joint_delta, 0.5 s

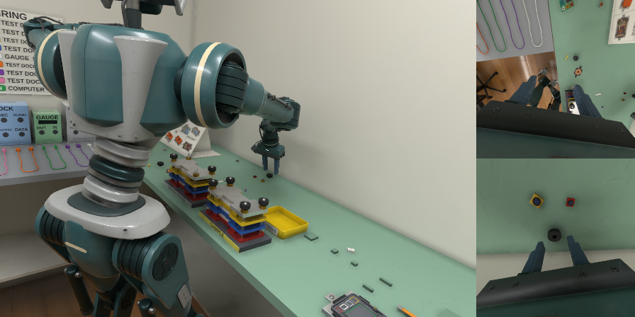R joints 76 16 -96 43 -105 62 -132, 665 -196 858, 28 -7 -96, 27 96 1, 44. L joints 123 66 -108 112 107 -97 -96, 400 308 1128, 1 1 -100, 64 -77 0, 72. Torso joints 444. Base. Camera -552 -512 1269, 89 35 -29, 39 -91 11

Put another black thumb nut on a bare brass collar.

R483488498477497483499500 B500500500
